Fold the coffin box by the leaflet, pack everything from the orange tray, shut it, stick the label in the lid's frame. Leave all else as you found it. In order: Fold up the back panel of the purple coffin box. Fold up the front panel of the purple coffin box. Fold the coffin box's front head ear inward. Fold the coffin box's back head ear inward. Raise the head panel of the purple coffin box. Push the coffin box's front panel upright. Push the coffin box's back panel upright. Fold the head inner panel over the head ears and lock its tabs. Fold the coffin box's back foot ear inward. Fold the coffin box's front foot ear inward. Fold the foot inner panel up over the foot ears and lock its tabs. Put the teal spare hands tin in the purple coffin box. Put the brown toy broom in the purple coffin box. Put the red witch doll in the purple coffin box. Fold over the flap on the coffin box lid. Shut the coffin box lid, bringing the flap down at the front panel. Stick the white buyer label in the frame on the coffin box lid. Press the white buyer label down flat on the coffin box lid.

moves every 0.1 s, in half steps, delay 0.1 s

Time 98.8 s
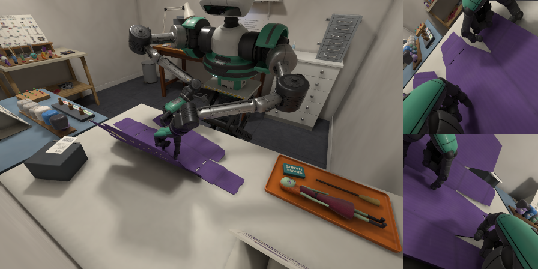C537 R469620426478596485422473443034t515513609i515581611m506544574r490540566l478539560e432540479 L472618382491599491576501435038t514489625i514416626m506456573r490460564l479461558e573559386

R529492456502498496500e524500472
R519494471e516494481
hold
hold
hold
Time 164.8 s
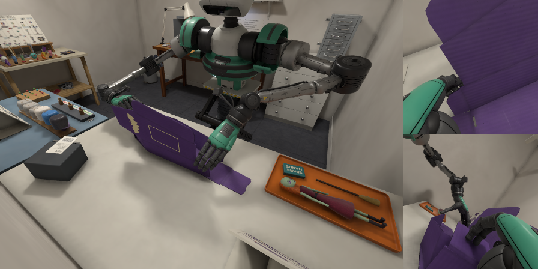C537 R437603421561568459556427461052t515513624i524580625m507580625r491540566l479539560e428579520 L509606367468593519549499587096t515525616i521380615m504382619r487381615l473388597e619545395

Lt501482506i500508503m500504500
Lt501474508i500512504m500506501
Lt500479506
Rm499497499 Li500511504m500504502r500502502l499500500
Lt499498500r500503502
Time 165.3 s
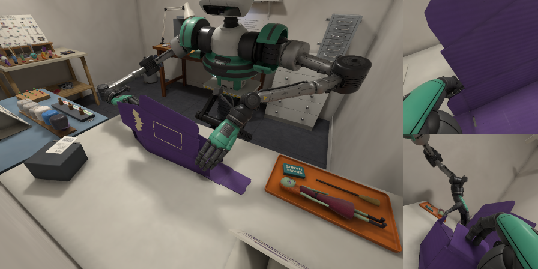C537 R437603421561568459556427461052t515513624i524580625m507580625r491540566l479539560e428579520 L509606367468593519549499587096t516503623i520390619m504388619r487384616l472389598e619545395

Rm499498500 Lt498504499i500503502l500501501
Lt498507498i501498500m500500501r500504502l500501501
Lt500508498i501496500l500502501
Lt501507498m500499501r500503502
Rm500498500 Lt501506499i500497500
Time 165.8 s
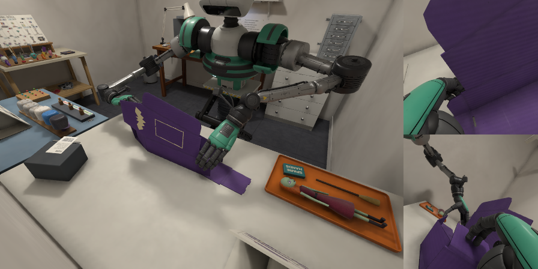C537 R437603421561568459556427461052t515513624i524580625m506580625r491540566l479539560e428579520 L509606367468593519549499587096t514511621i521389620m504389621r488390620l472393600e619545395

Lt501509497i500496498m500495498r500492495l500492494
Lt500508497
Lm500496498
Lt500503498i500498499
Lt500502499
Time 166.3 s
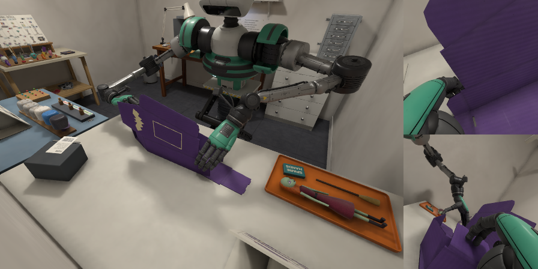C537 R437603421561568459556427461052t515513624i524580625m506580625r491540566l479539560e428579520 L509606367468593519549499587096t515520618i521385618m504384619r488382615l472385595e619545395

hold
hold
Lt500501500m500499500
R508500494501500502500m500499500
R521496484505500506500
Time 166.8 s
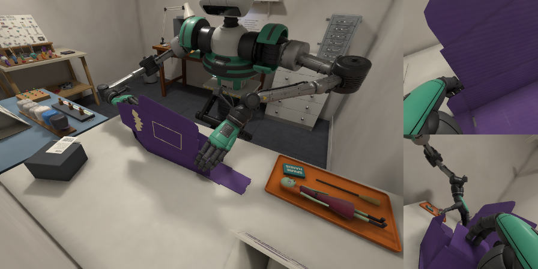C537 R438603420560569460557427461052t515513624i524580625m506580625r491540566l479539560e428579520 L509606367468593519549499587096t515523617i521384618m504383619r488382615l472385594e619545395

R532496479506500508500
R535502477506500508500
R528508481505500506500
R517506490 Lt500501500i500499500
Rm501500500
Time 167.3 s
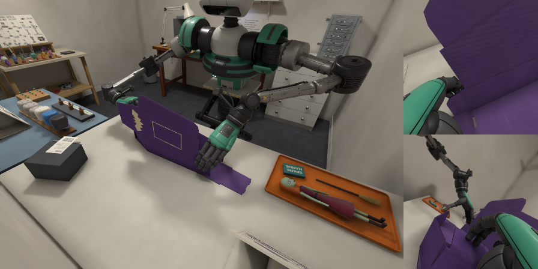C537 R444604416557573462560432458052t515513624i524580625m506579625r491540566l479539560e428579519 L509606367468593519549499587096t515523617i520383618m504383619r488382615l472385594e619545395

Li501500500
Rt500501500m501500500
R500502500
R502512499502500503500
R503524498505500506500 Li502500500
R503530498507500510500m499500500
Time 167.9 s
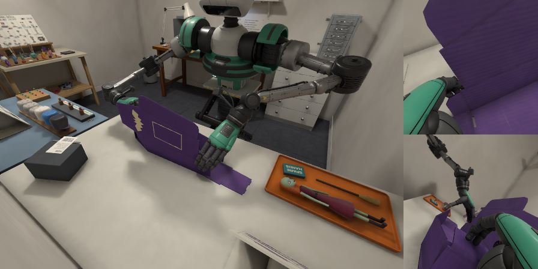C537 R444606416555575463562434457053t515513624i524580625m507580625r491540566l479539560e428579519 L509606367468593519549499587096t515524617i521383617m504383619r488382615l472385594e619545395

R506528498508500511500
R508524497509500516500t499501500
R508522497512500519500
Rm500499500r499500501 Li501501500
R506522498508498507500i500499501r499500503
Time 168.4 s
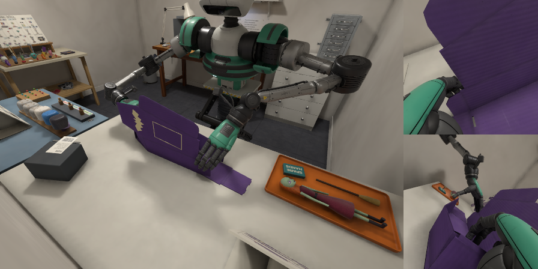C537 R444610416545583468569444453053t515514624i524581625m506581625r490540563l479539559e427577518 L509606368468593519549499587096t515524617i521383617m504383619r488382615l472385594e619545395

R508526497512498509500e495490494
R512530496518498517500t501500500m500498500r500500504
R514536495521498522500i500498500 L499500498
R515540494522498523500 Li502500501
R518542494525498524500r500501507
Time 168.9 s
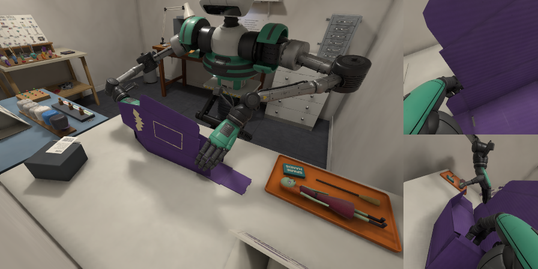C537 R444612415529593477576463447051t515514624i524580626m506579625r490540560l478539559e425573517 L509606368468593519549499587096t515524617i521383618m504383619r488382615l472385594e619545395

R516542495524498522500m500501500
R512536496518498514500m500501500r500501509
Ri500501500r500502510
Rr500500514 Li501500500
Rr500500516
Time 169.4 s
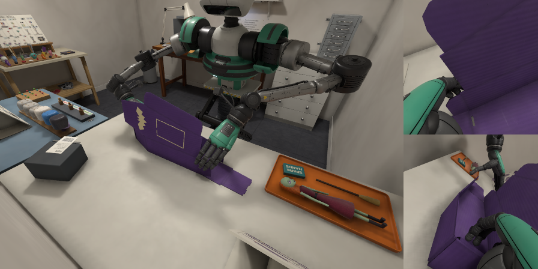C537 R445613415520597483579474445051t515514624i524580626m506580625r490541558l478539559e424570515 L510606368468593519549499587096t515524617i522383618m504383619r488382615l472385594e619545395

Rr499500517
Rr499501517 Lt498503497i500496496m500496497r500497497l500497497
Rr499502517 Li500495496
Rr499503516 Li500495495r500497498
Rr499503517 Lt502502499i500496497
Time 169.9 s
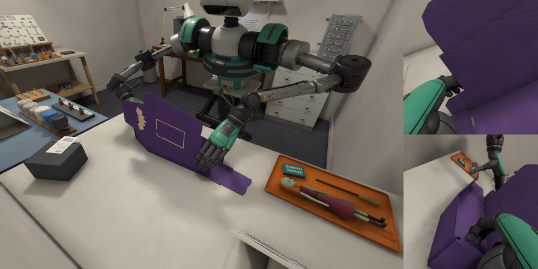C537 R445612415519597482579474445052t515514624i524580626m506580625r490539561l478539560e424570516 L509606368468593519549499587096t513526615i521379613m504379616r487379612l472382592e619545395

Rr499504517 L500494490
Rr500504518 L508480481i500500501
Rr500504518 L521460474i500502502
L535440474
Rr499504518 L533442481
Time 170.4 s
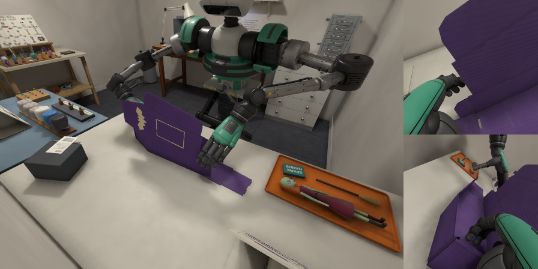C537 R445612415519596482579474445052t515514624i524580626m506580625r490540562l478539560e424570516 L513598365468593519549499587096t515528614i521379614m504379616r487378612l472382592e623543397

Rr499504518 L519468488
Rr499504519 L502494493
hold
Rt500502500r499502511
Rt499503500r499501510
